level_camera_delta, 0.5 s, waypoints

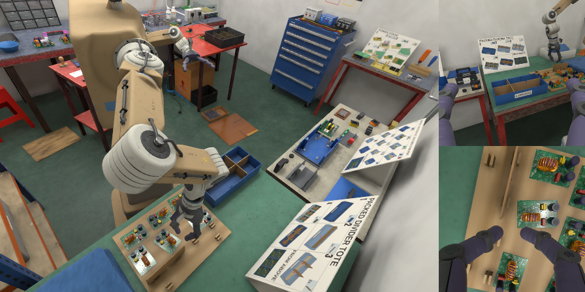R -36 699 283, -15 96 -23, -84 0 54, 20, tips 0 -19 146, 0 18 147. L -42 487 1012, 43 7 -90, -90 1 -44, 126, tips 0 75 146, 0 -74 147. Base. Camera 812, 8 71 70, 99 -12 0

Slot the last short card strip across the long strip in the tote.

R471509439506522495499i500500500 L501500500500500500500 B500500500
